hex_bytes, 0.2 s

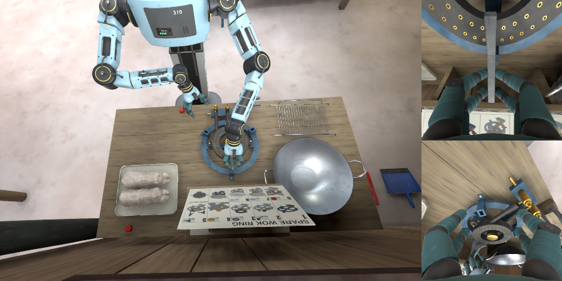R -119 901 524, 25 94 -23, 69 0 73, 84, tips 18 -50 131, 19 50 131, -19 50 131, -19 -49 131. L 54 941 232, -3 87 -49, 100 3 1, 8, tips 19 12 130, 19 -12 131, -19 -12 131, -19 12 131. Base. Camera 1831, -5 93 35, 100 5 0

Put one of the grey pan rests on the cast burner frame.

8008008008008008003F1800800800800800800800800800800800800802801807800800800E0980082D8048007C98038007C880380082B803800800800
